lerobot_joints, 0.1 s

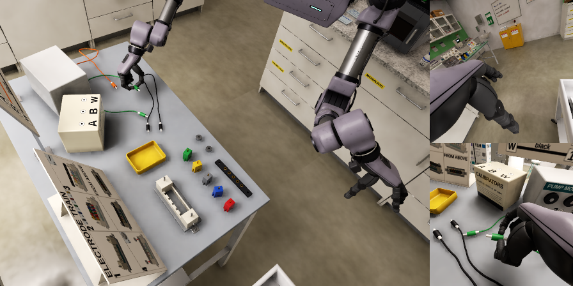R joints -34 48 102 35 -24 55, 346 -466 67, 15 43 -89, 87 -48 -9, 3, tips 16 32 108, 22 55 109, 5 45 65, -12 42 57, -28 40 52. L joints 28 3 94 -48 -109 83, 513 423 324, 21 20 -96, 22 -96 -15, 96, tips 15 12 123, 26 -105 124, 5 -106 125, -16 -106 122, -40 -102 103. Torso joints 655. Base. Camera 1057 148 1012, -56 -18 -81, -47 87 13
{"right_j1.pos": -34.0, "right_j2.pos": 47.6, "right_j3.pos": 102.1, "right_j4.pos": 35.3, "right_j5.pos": -24.3, "right_j6.pos": 54.6, "right_grip.pos": 3, "right_thumb_x.pos": 15.7, "right_thumb_y.pos": 32.0, "right_thumb_z.pos": 107.8, "right_index_x.pos": 21.6, "right_index_y.pos": 55.0, "right_index_z.pos": 109.3, "right_middle_x.pos": 5.0, "right_middle_y.pos": 44.7, "right_middle_z.pos": 64.6, "right_ring_x.pos": -11.7, "right_ring_y.pos": 42.0, "right_ring_z.pos": 57.0, "right_little_x.pos": -27.6, "right_little_y.pos": 39.6, "right_little_z.pos": 52.0, "left_j1.pos": 28.3, "left_j2.pos": 3.2, "left_j3.pos": 94.1, "left_j4.pos": -48.4, "left_j5.pos": -109.5, "left_j6.pos": 82.8, "left_grip.pos": 100, "left_thumb_x.pos": 15.0, "left_thumb_y.pos": 12.0, "left_thumb_z.pos": 123.1, "left_index_x.pos": 25.9, "left_index_y.pos": -105.4, "left_index_z.pos": 124.4, "left_middle_x.pos": 5.0, "left_middle_y.pos": -106.2, "left_middle_z.pos": 125.3, "left_ring_x.pos": -16.1, "left_ring_y.pos": -106.4, "left_ring_z.pos": 121.7, "left_little_x.pos": -39.7, "left_little_y.pos": -102.0, "left_little_z.pos": 103.2, "t1.pos": 655.0, "forward.pos": 0.0, "left.pos": 0.0, "turn_left.pos": 0.0}

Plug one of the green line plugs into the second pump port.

{"right_j1.pos": -36.0, "right_j2.pos": 47.4, "right_j3.pos": 99.2, "right_j4.pos": 12.4, "right_j5.pos": -25.4, "right_j6.pos": 88.3, "right_grip.pos": 0, "right_thumb_x.pos": 17.8, "right_thumb_y.pos": 38.5, "right_thumb_z.pos": 105.3, "right_index_x.pos": 21.6, "right_index_y.pos": 49.5, "right_index_z.pos": 106.3, "right_middle_x.pos": 5.0, "right_middle_y.pos": 44.7, "right_middle_z.pos": 63.6, "right_ring_x.pos": -11.6, "right_ring_y.pos": 42.6, "right_ring_z.pos": 56.4, "right_little_x.pos": -27.5, "right_little_y.pos": 39.6, "right_little_z.pos": 51.5, "left_j1.pos": 28.3, "left_j2.pos": 3.2, "left_j3.pos": 94.1, "left_j4.pos": -48.4, "left_j5.pos": -109.4, "left_j6.pos": 82.8, "left_grip.pos": 100, "left_thumb_x.pos": 15.0, "left_thumb_y.pos": 11.9, "left_thumb_z.pos": 123.1, "left_index_x.pos": 25.9, "left_index_y.pos": -105.4, "left_index_z.pos": 124.4, "left_middle_x.pos": 5.0, "left_middle_y.pos": -106.2, "left_middle_z.pos": 125.3, "left_ring_x.pos": -16.1, "left_ring_y.pos": -106.4, "left_ring_z.pos": 121.7, "left_little_x.pos": -39.7, "left_little_y.pos": -102.0, "left_little_z.pos": 103.2, "t1.pos": 655.0, "forward.pos": 0.1, "left.pos": 0.0, "turn_left.pos": 0.0}
